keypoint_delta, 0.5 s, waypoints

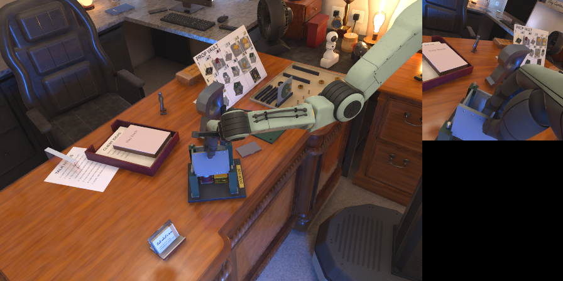R -66 764 839, -26 96 5, -4 -6 100, 0, tips 19 46 148, 30 65 150, 7 65 150, -13 52 68. Base. Camera 983, -5 65 76, 100 8 0

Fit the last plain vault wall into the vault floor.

R502548501498499500498500500t502525490i497485494m500487493r500500500 B500500500
